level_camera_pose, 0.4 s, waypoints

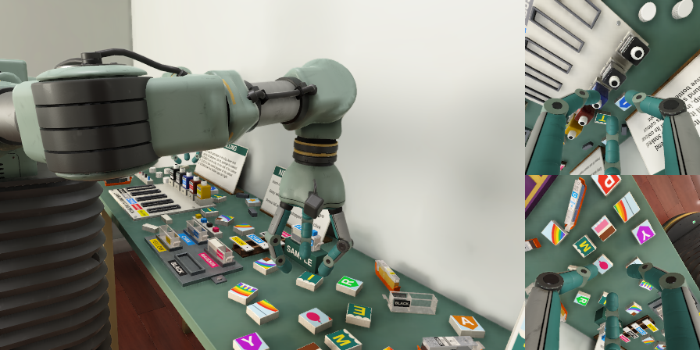R 77 261 505, 0 100 0, -81 0 59, 45, tips 0 -30 147, 26 15 147, -26 15 147. L -230 275 1189, 7 100 0, -17 2 99, 39, tips 0 28 147, 24 -14 147, -23 -14 146. Base. Camera 390, 1 26 97, 100 -5 0
R519565376500600500419500559045t500500500i500500500m500500500 L443569547507600500483502599039t500500500i500500500m500500500 B500500500

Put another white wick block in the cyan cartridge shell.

R519565376500600500419500559044 L435569582506600502440502580039t500501500
